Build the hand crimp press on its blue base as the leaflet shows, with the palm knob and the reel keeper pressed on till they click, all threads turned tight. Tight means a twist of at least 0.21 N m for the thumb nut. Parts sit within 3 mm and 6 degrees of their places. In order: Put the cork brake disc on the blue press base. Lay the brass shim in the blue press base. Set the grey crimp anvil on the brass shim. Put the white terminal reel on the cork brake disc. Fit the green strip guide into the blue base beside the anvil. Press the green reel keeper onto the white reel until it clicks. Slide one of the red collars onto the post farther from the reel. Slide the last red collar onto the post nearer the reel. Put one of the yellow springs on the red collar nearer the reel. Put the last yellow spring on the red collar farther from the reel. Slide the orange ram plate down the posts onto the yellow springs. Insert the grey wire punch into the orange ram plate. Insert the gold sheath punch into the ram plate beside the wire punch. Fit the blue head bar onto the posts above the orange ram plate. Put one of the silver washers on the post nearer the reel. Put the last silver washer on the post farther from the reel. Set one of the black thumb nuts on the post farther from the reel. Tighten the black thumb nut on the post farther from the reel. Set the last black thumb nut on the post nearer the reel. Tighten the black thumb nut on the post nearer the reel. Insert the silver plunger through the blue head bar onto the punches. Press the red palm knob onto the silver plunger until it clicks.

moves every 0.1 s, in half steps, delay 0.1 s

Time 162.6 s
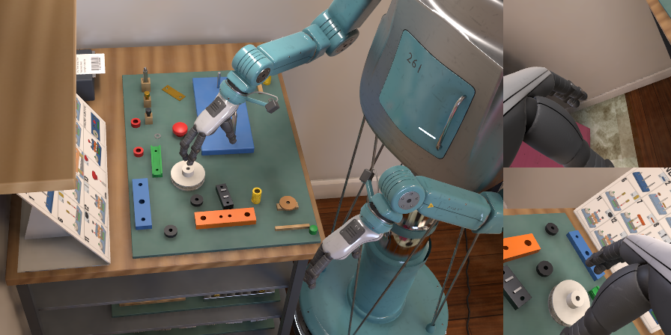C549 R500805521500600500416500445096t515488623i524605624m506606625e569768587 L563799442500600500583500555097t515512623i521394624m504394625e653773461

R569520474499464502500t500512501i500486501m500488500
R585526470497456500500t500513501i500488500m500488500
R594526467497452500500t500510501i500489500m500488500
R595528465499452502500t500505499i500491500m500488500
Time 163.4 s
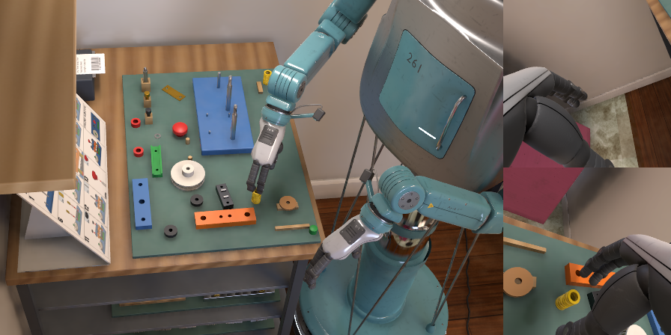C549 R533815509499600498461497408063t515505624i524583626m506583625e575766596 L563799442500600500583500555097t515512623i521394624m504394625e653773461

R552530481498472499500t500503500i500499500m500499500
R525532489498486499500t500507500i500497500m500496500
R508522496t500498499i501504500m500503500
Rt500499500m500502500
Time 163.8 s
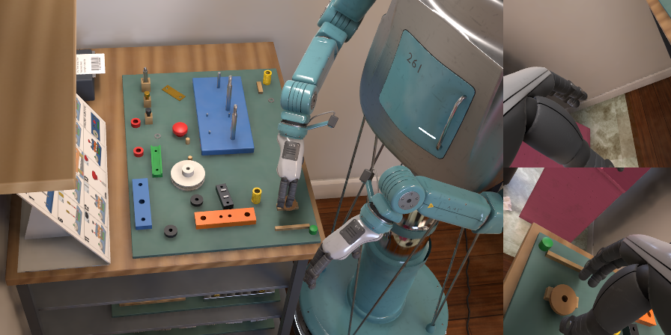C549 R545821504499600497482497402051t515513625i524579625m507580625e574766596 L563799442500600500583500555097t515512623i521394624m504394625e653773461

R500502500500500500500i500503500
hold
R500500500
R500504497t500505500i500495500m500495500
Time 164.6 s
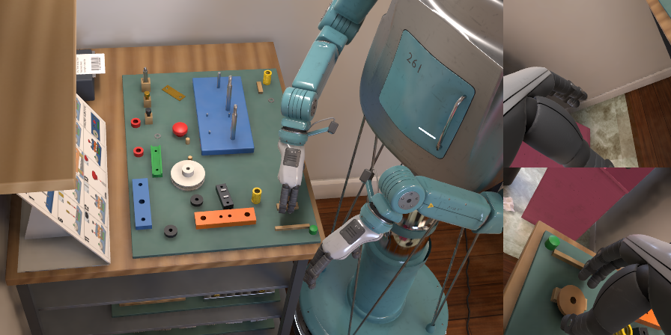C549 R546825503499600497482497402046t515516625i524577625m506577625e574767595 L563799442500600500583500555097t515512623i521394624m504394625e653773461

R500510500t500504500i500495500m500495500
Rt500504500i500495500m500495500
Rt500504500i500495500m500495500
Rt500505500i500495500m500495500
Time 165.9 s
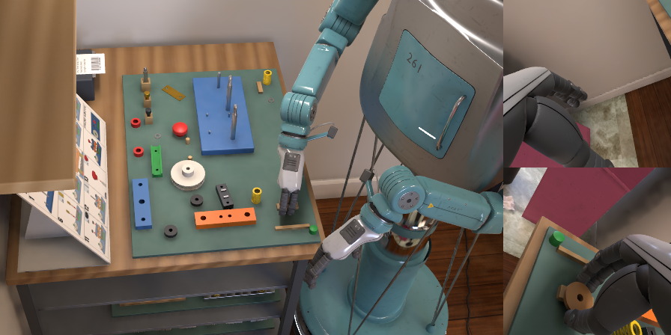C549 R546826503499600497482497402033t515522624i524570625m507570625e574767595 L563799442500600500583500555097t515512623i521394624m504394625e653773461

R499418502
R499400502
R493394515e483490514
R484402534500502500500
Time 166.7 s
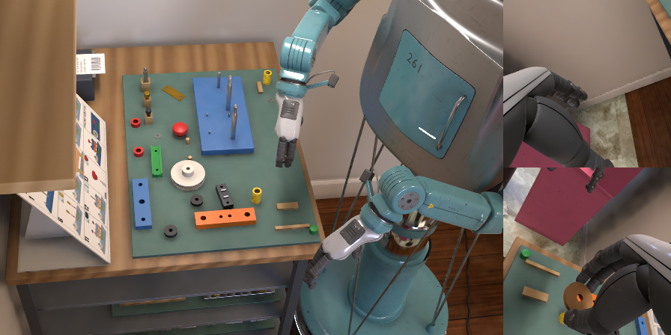C549 R540796515499600497480497402033t515522624i524570625m507570625e568758608 L563799442500600500583500555097t515512623i521394624m504394625e653773461

R452492603500506500500e501418585
R452492603500506500500e505414575
R452492603500506500500e508414565
R452490603502506501500e513420553
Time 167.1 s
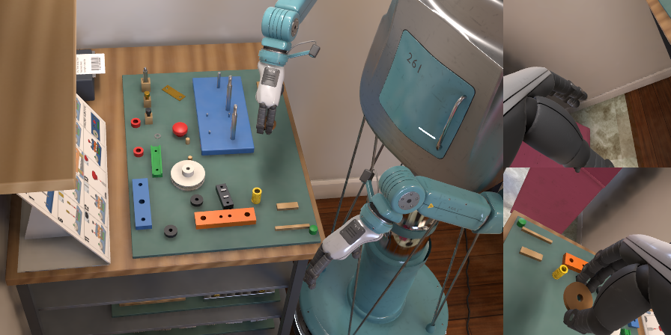C549 R530794537499600496476496403033t515522624i524570625m507570625e568741626 L563799442500600500584500555097t515512623i521394624m504394625e653773461

R452490603502506501500e522436539
R452492603500506500500e528458526
R451492605500506500500e533478517
R451492605502506501500e537508503
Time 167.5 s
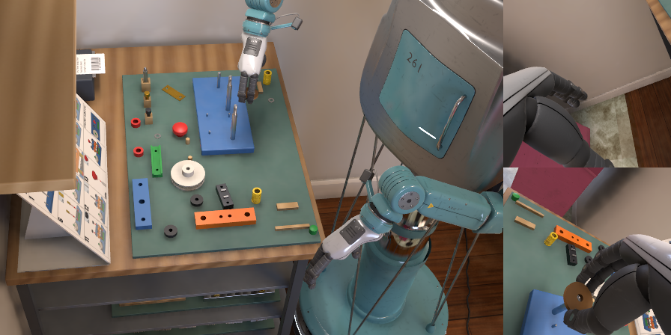C549 R520792559499600496472496404033t515522624i524570625m507570625e572727635 L563799442500600500583500555097t515512623i521394624m504394625e653773461

R452492603503506500500e531516497
R453494602501506498500e513508498
R453506599500506500500e498502499
R458524590
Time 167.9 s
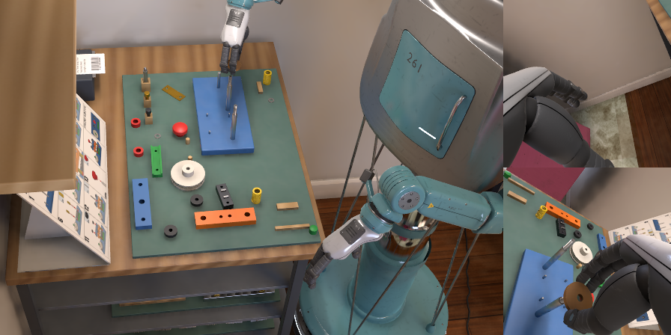C549 R509790581499600496468496405033t515522624i524570625m507570625e578728635 L563799442500600500583500555097t515512623i521394624m504394625e653773461

R472558561503504500500
R487586528503502500500
R495584509
R499564502
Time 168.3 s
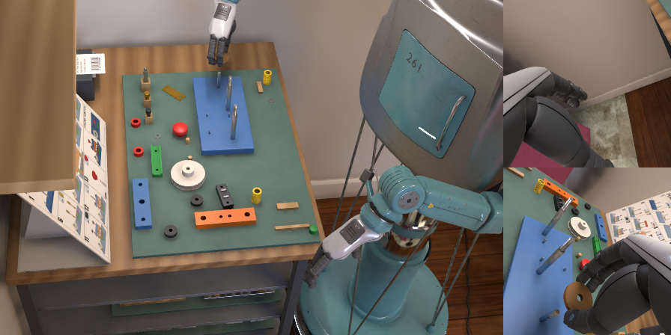C549 R503801594499600496465496406033t515522624i524570625m507570625e575733633 L563799442500600500583500555097t515512623i521394624m504394625e653773461

R501534498
hold
R500500500
hold
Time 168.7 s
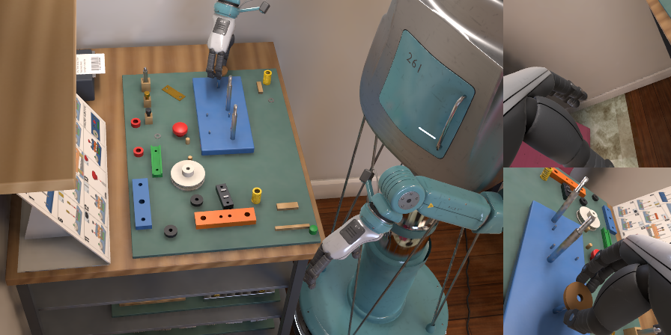C549 R503810594498600497465496406033t515522624i524570625m507570625e574737630 L563799442500600500583500555097t515512623i521394624m504394625e653773461

hold
R500500500
hold
R500502500
R500506500
R499508502
R500512500
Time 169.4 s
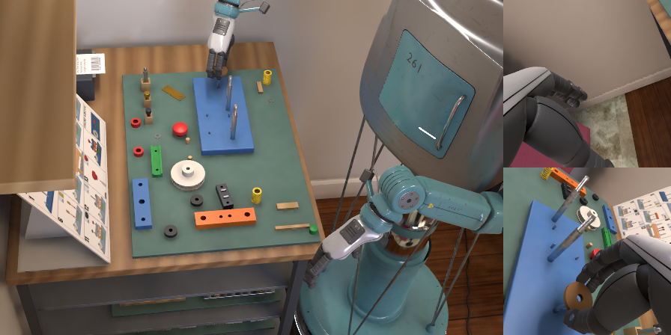C549 R503811594498600497465496406033t515522624i524570625m507570625e574737630 L563799442500600500583500555097t515512623i521394624m504394625e653773461

R500518500
R500526500
R500538500t502508499m499496499
R500548500
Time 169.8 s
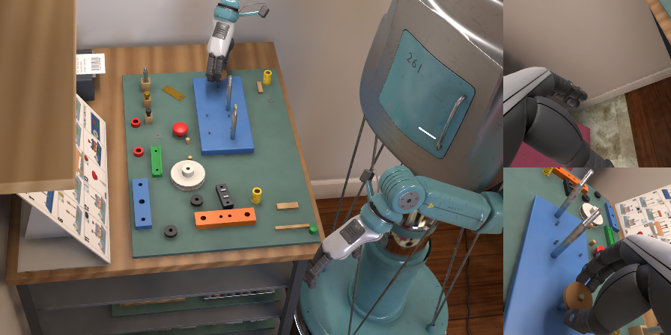C549 R503814594498600497465496406033t515522624i524570625m507570625e573739628 L563799442500600500583500555097t515512623i521394624m504394625e653773461

R500540500
R500526500
R500514500
hold
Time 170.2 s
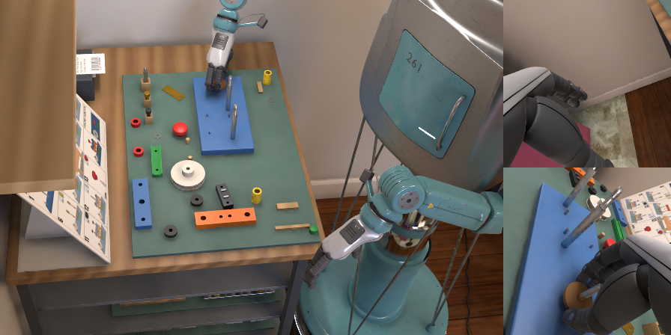C549 R503822594498600497465496406033t516522625i524570625m506569625e572743625 L563799442500600500583500555097t515512623i521394624m504394625e653773461

hold
Rt500506499i500497500m500497499
Rt500502500i500499500m500499500
Rt500499500i500501500m500501500
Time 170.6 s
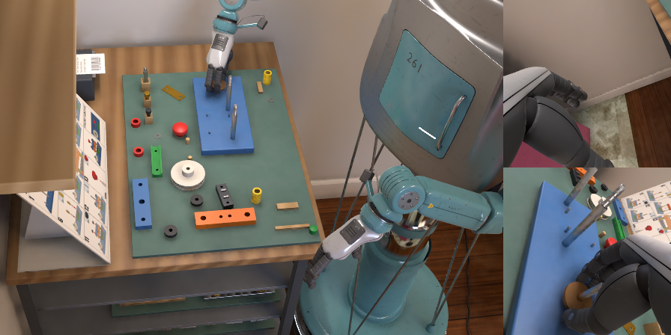C549 R503822594498600497465497406033t517522625i524570626m506569625e572744625 L563799442500600500583500555097t515512623i521394624m504394625e653773461

Rt500498500i500501500m500502500
Rt500498500i500502500m500502500
Rt500497500i500502500m500502500
Rt500494500i500505500m500505500
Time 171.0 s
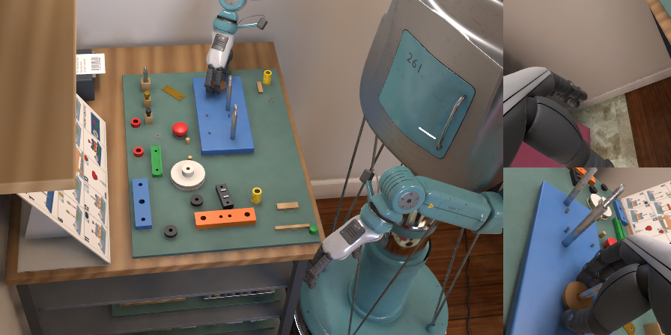C549 R503822594498600497465497406036t517521625i524572626m506571625e572744625 L563799442500600500583500555097t515512623i521394624m504394625e653773461

Rt499493500m500505500
Rt498494500
Rt498495500
R502498501t498496500m501501500
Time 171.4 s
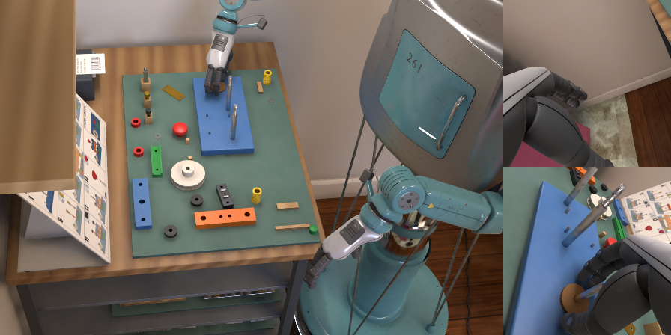C549 R503823594498600497465497406045t516517624i524577626m506576625e572744625 L563799442500600500583500555097t515512623i521394624m504394625e653773461

R499482502
R494464500t499500500e500476518
R496470499t500502500
Rt500503500
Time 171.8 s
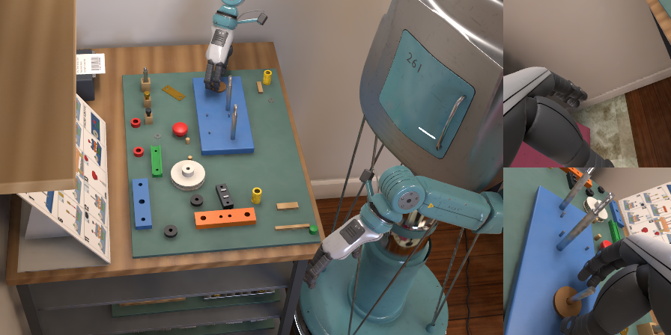C549 R502818594498600497465496406048t515514624i524577626m507577625e572740627 L563799442500600500583500555097t515512623i521394624m504394625e653773461

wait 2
Ri499502500m500499500
Rt500494501i498509501m499489495
Rt500484501i495519501m498475479
Rt501476499i495523499m499469460
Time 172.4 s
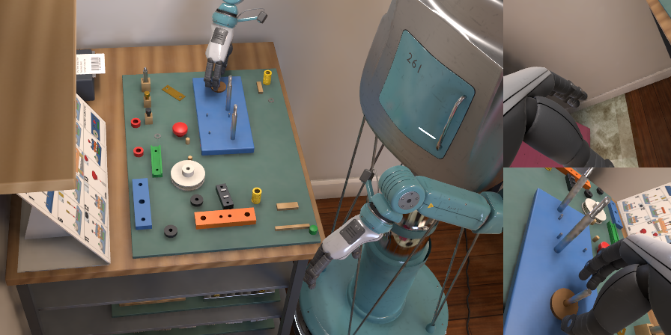C549 R502817594498600497465496406048t515513625i523582626m506571623e572740627 L563799442500600500583500555097t515512623i521394624m504394625e653773461

Rt501477498i494520497m500479460
Ri495511497m501490473
Ri497505498m501498486
Rm501499493
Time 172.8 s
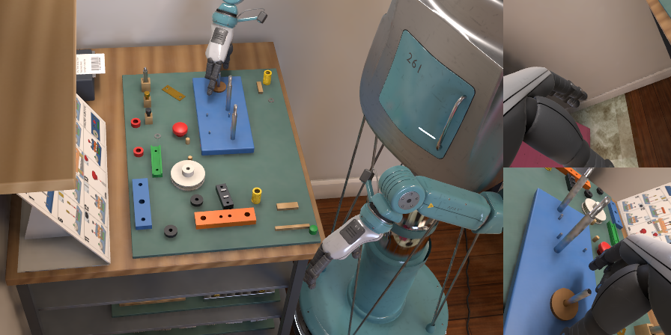C549 R502817594498600497465496406071t515489623i516605624m506544580e572740627 L563799442500600500583500555097t515512623i521394624m504394625e653773461

hold
R500498500t500505501i500497501
R496488499500502500500t500512502i500493501
R489472501500504500500t500515501i500488501
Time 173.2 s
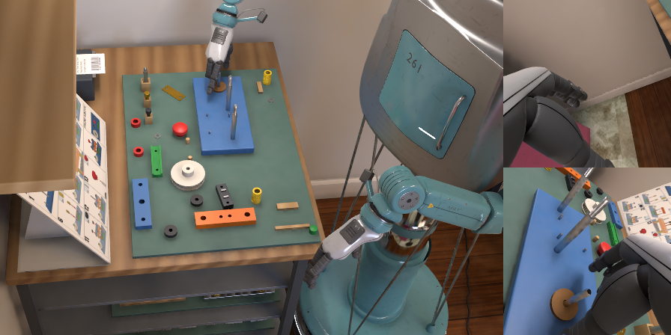C549 R502817594498600497465496406067t516490624i515601625m506543575e572740627 L563799442500600500583500555097t515512623i521394624m504394625e653773461

R463484500501510498500t500513497i500491500
R435512500501520498500t500511492
R415532499501526498500t500511485i500495491
R410536498504528498500t500510485i500491486
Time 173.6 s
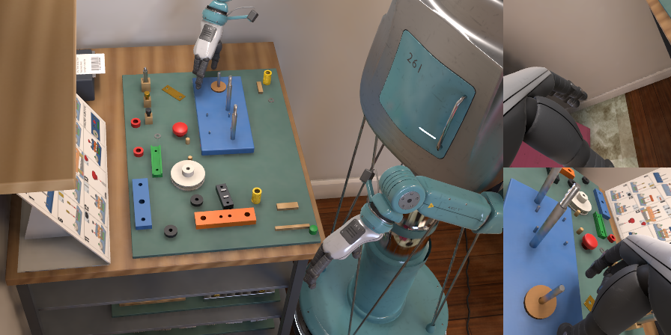C549 R492817594499600497456497410044t516507620i515590626m506543575e567740626 L563799442500600500583500555097t515512623i521394624m504394625e653773461

R413534497504526498500t501511489i501489483
R420532498503524500500t500505495i501491488
R443532499503518500500i501492494
R472536500t500503499i500497498
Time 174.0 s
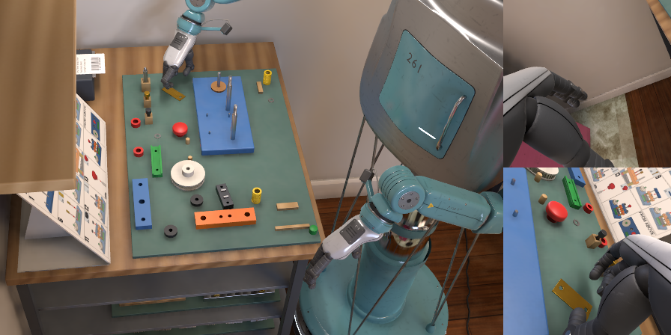C549 R475824594500600499440499420026t516519607i516576608m506543575e552746614 L563799442500600500583500555097t515512623i521394624m504394625e653773461

R492526501502504501500t500501500
R498512499t500503499i500498499m500500499
R500502500t500501500i500498500
Rt500500499
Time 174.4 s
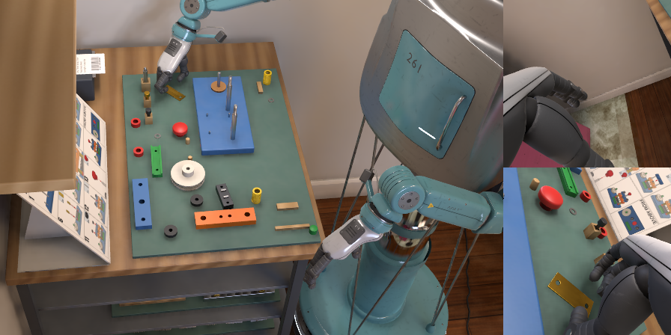C549 R473828594500600500438500422023t516521606i517573607m506543574e548748608 L563799442500600500583500555097t515512623i521394624m504394625e653773461

Rt500498500i500500501
R500502497t500499500
R499510492t500502500i500497499m500500499
R499518489t500499500i500499500
R501526493t500499500m500500501
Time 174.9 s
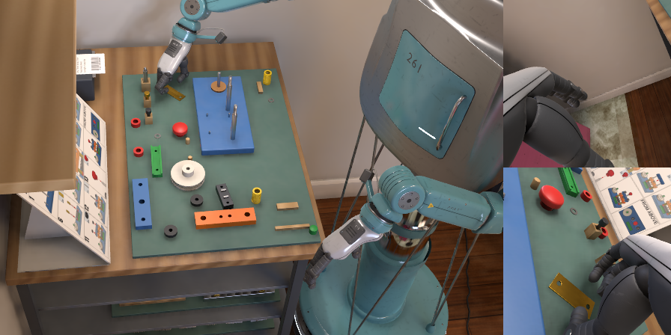C549 R473829593500600500438500422023t516520606i517572608m506543574e548748608 L563799442500600500583500555097t515512623i521394624m504394625e653773461

R500528497t501501500
Rt500502500i500501500
R500506500
hold
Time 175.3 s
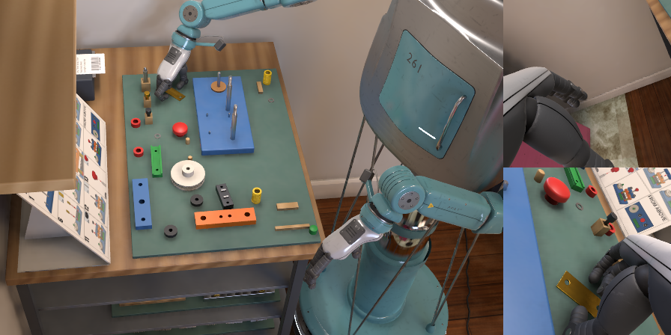C549 R473833592500600500438500422021t517521606i517571607m506543574e545750603 L563799442500600500583500555097t515512623i521394624m504394625e653773461

hold
Rt500504500i500497501
Ri500496501
Rt500505500
Rt501503500i501496500
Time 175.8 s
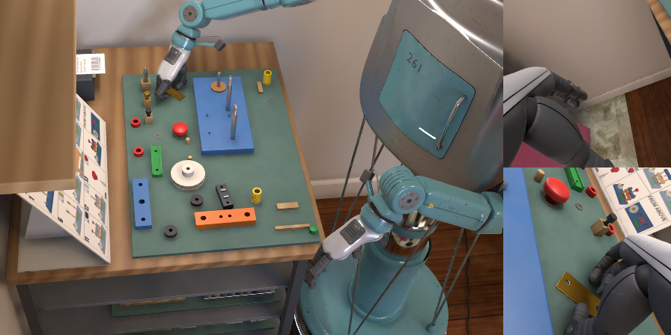C549 R473833592500600500438499422017t517525606i517569607m506543574e545750603 L563799442500600500583500555097t515512623i521394624m504394625e653773461

Ri501495500
Rt501502500
Rt500502500i500496500
Rt500503501i500496501
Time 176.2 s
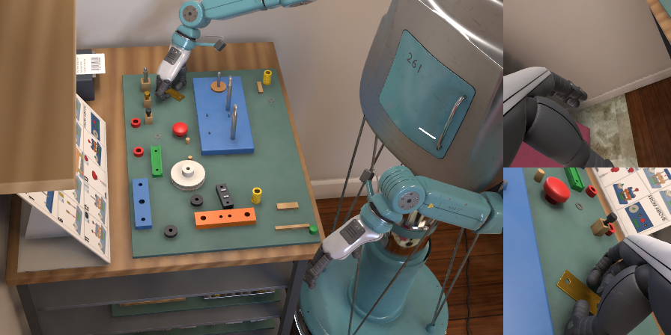C549 R473833592500600500438500422012t517527606i518565607m506543574e545750603 L563799442500600500583500555097t515512623i521394624m504394625e653773461

Ri500496501
Rt500504500i500496501
Rt500500499i500499499
Rt500502498i500498498m500500498
R502504501t501503498i501497498m500500497
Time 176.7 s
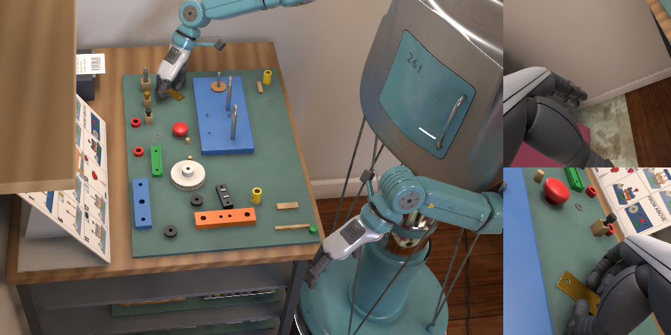C549 R473833592500600500438500422010t517528607i518563608m507543574e545749603 L563799442500600500583500555097t515512623i521394624m504394625e653773461

R502496501
R502490501m500500497
R500482500m500500497
R502472501
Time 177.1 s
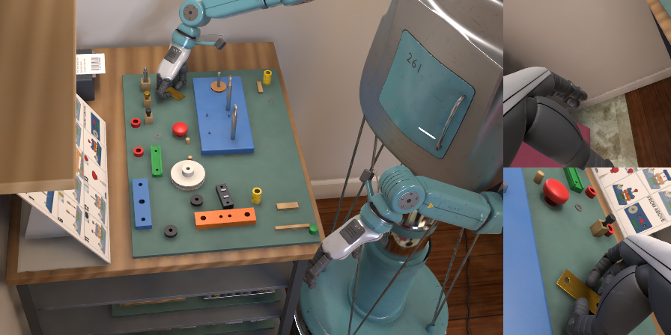C549 R473832592500600500438500422010t518529606i518564608m507543571e546749605 L563799442500600500583500555097t515512623i521394624m504394625e653773461

R500458500t499502499i500496499m500500497
R500442500
R504420498m500500497
R512408492500504500500e530448570
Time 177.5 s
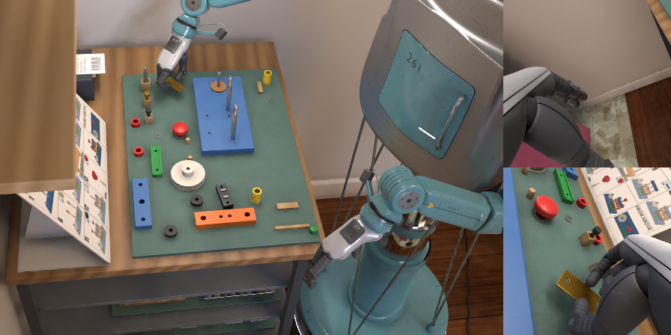C549 R473822592500600500438500422010t518529607i518564608m507543568e550747611 L563799442500600500583500555097t515512623i521394624m504394625e653773461

R533416476500520500500
R555430457498534499500m500501498
R567444442496538499500e558458552
R574454434496540499500e567498526
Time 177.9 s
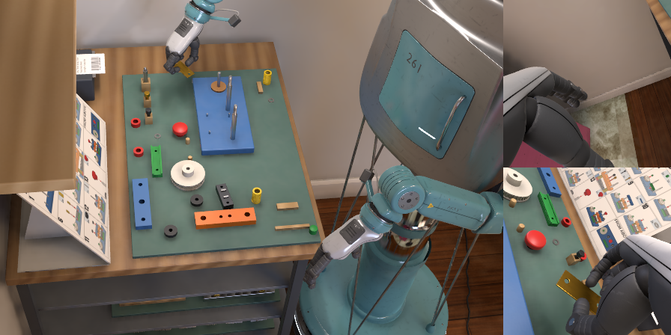C549 R481805586500600501426501433010t518529607i518564608m507544565e559734627 L563799442500600500584500555097t515512623i521394624m504394625e653773461

R575460435497544500500e580538502
R576458438500546500500e581560482
R574456440500546500500
R572464440500544500500
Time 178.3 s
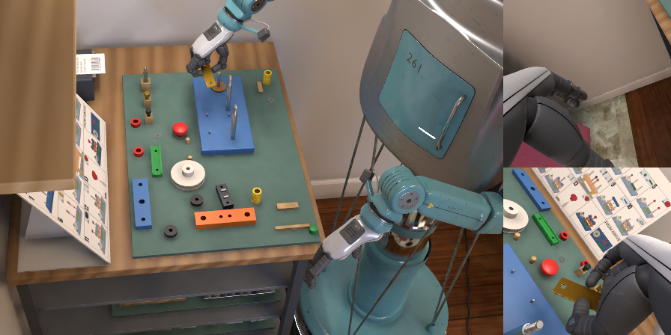C549 R497796573500600500409500459010t517529607i518564608m507544564e574739629 L563799442500600500583500555097t515512623i521394624m504394625e653773461

R566494446500540500500
R556528456499534502500
R533566473500520500500
R510592488
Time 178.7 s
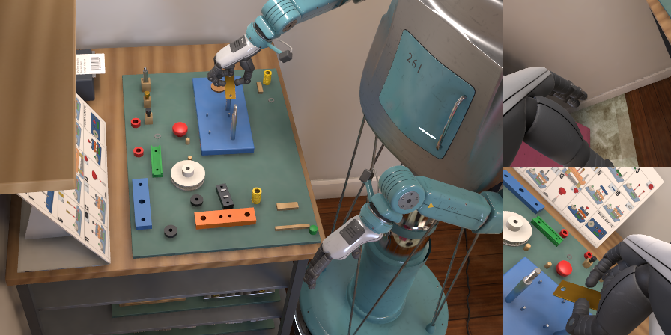C549 R510797563499600500401499485010t518529607i518564608m507544564e587753618 L563799442500600500583500555097t515512623i521394624m504394625e653773461

R501604498
R499598502
R500576500
R500554500 L500500500
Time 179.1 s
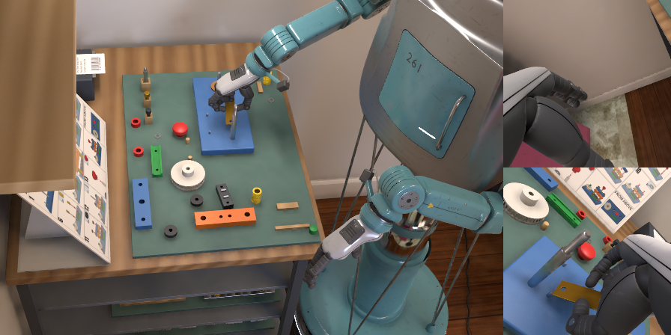C549 R511818562500600500401500486010t517529607i518564608m507544564e592758611 L563799442500600500583500555097t515512623i521394624m504394625e653773461

R500528500
hold
hold
hold
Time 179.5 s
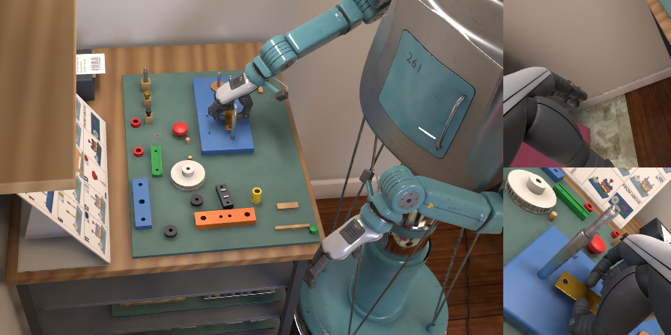C549 R511823562499600500401499486010t518529607i518564608m507544564e592760609 L563799442500600500583500555097t515512623i521394624m504394625e653773461

hold
R500502506489504504500
R502504507482506506500
R503504505488504505500i501495498
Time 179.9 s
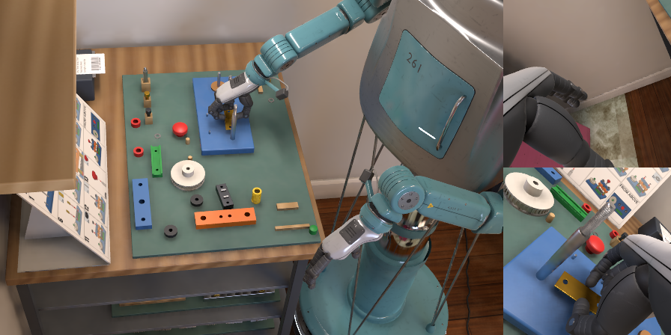C549 R511823563498600495401497487010t518529607i518564608m507544564e593760609 L563799442500600500583500555097t515512623i521394624m504394625e653773461

hold
hold
R500502500497500500500
R500504500
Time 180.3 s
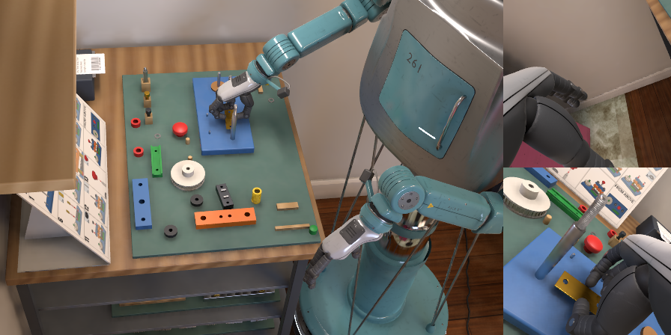C549 R511823563496600492401495489010t518529607i518564608m507544564e595759610 L563799442500600500583500555097t515512623i521394624m504394625e653773461

R500506500500498500500
R500508500
R500510500
R500512500
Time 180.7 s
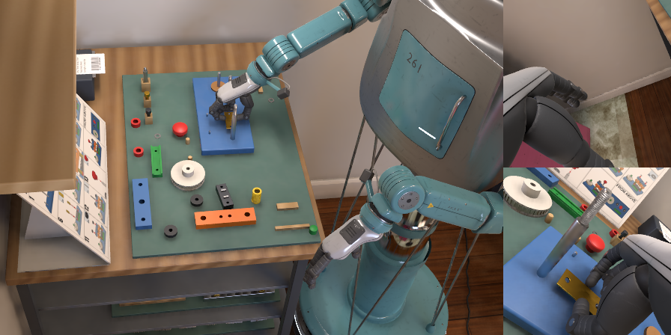C549 R511825563496600491401495488010t518529607i518564608m507544564e595759610 L563799442500600500583500555097t515512623i521394624m504394625e653773461

R500514500
R500514500
hold
hold
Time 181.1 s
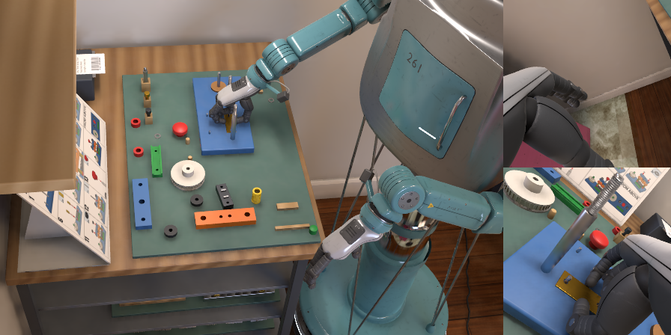C549 R511827563496600491401495488010t517529607i518564608m507544564e595760609 L563799442500600500583500555097t515512623i521394624m504394625e653773461

Ri501497498
Rt500501500i500499500
Rt500499500i500501500
Rt500498500
Rt500497501i500502500
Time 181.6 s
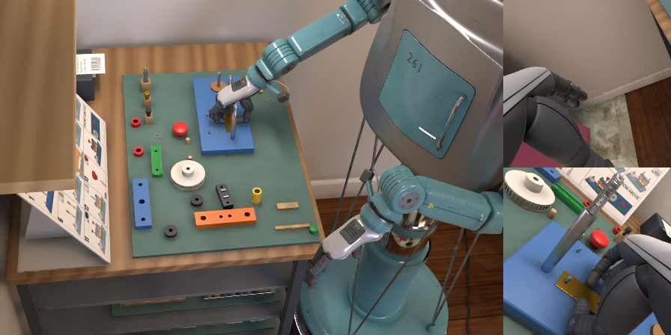C549 R511827563496600491401495488010t517529606i518564608m507544564e595760609 L563799442500600500583500555097t515512623i521394624m504394625e653773461

Rt500496501i500503500
R500502500t499493501i499506500m500500502
Rt499493501m500499505
Rt499494500m500499507
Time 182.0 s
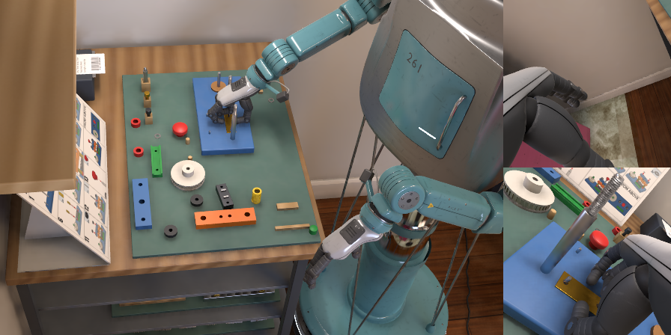C549 R511827563496600491401495488017t517525606i517568608m507544565e595760609 L563799442500600500583500555097t515512623i521394624m504394625e653773461

Rt500495500i500501499m500500506
R502498501m500500505
R502476501e498490514
R500450500t500500501
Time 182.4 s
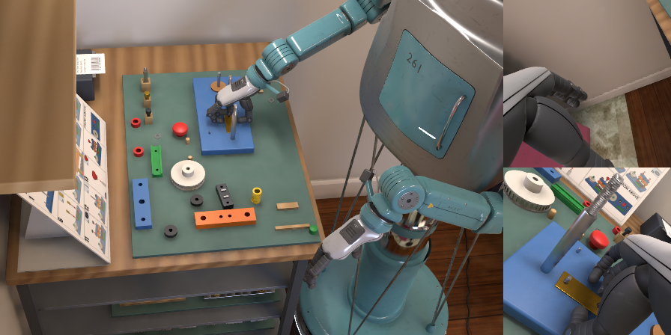C549 R511827563496600491401495488022t517520606i517570607m507544573e595760609 L563799442500600500583500555097t515512623i521394624m504394625e653773461

R500432500t500503500
R500428500t500504500
R500442500
R500460500
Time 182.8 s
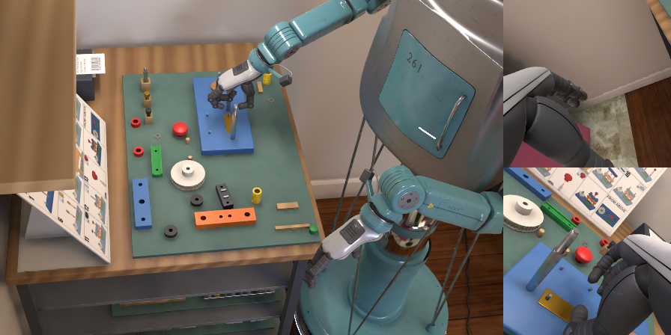C549 R511813563496600491401495488020t517522606i517570607m507543574e595756614 L563799442500600500583500555097t515512623i521394624m504394625e653773461

R500480500
hold
R500500500m500500501
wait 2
Rt500499501i499501502
Rt501494509i500508511m499501511
Rt502482516i501522517m498513533
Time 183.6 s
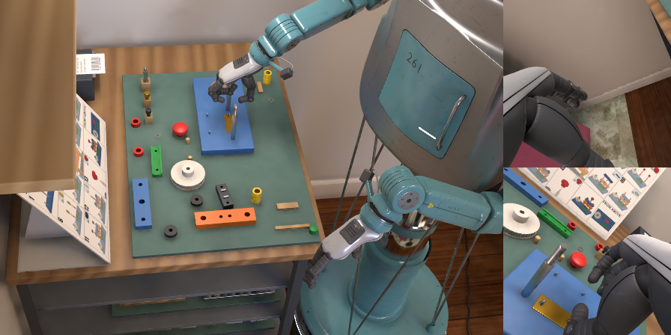C549 R511809563496600491401495488019t517523606i517571608m507543575e594755615 L563799442500600500583500555097t515512623i521394624m504394625e653773461

Rt499471516i505530514m499544548
Rt500471509i506524507m501558539
Rt499481501i506511501m502545519
Rt498492499i503505500m501525502
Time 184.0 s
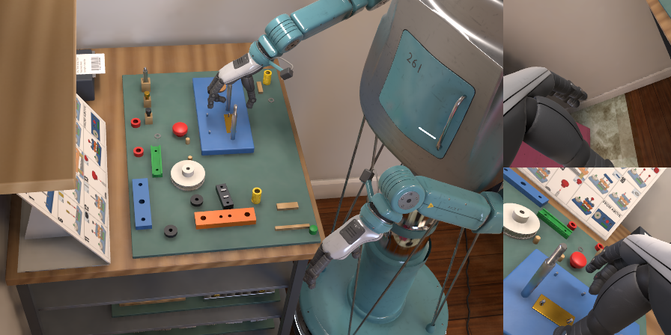C549 R511809563496600491401495488078t517497625i520601625m505578623e594755615 L563799442500600500583500555097t515512623i521394624m504394625e653773461

Rt498497499i502503499m500512499
hold
Rt499504501i500498500m500498500
R500488494t500510501i500494500m500489500
